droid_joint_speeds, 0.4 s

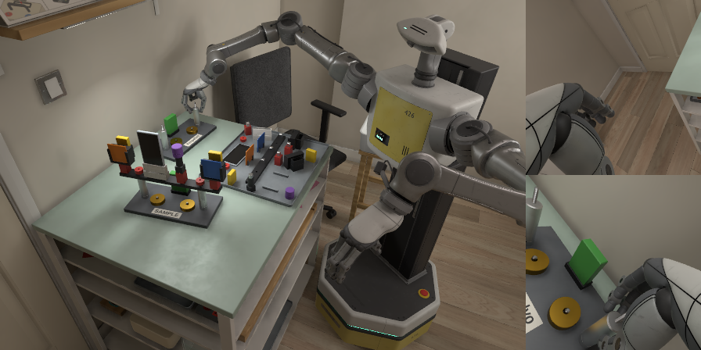R joints 91 103 -116 74 -79 35 -158, 548 -725 96, -1 0 -100, 83 -55 -1, 27, tips 15 28 133, 26 71 135, 5 73 134, -11 46 61. L joints 66 86 -48 126 72 -76 60, 603 338 233, 0 0 -100, -100 0 0, 104, tips 9 10 133, 25 -112 135, 6 -113 135, -11 -113 131. Torso joints 625. Base. Camera 1044 700 872, -40 -68 -61, -86 51 0

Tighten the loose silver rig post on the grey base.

[-0.01, 0.00, 0.00, 0.00, 0.03, -0.02, -0.05, 0.75, 0.000, 0.004, 0.003, 0.000, -0.007, 0.002, 0.005, -0.005, 0.004, 0.000, -0.003, 0.021, 0.00, 0.00, 0.00, 0.00, 0.00, 0.00, 0.00, 0.00, 0.000, 0.000, 0.000, 0.000, 0.000, 0.000, 0.000, 0.000, 0.000, 0.000, 0.000, 0.000, 0.000, 0.000, 0.000, 0.000]
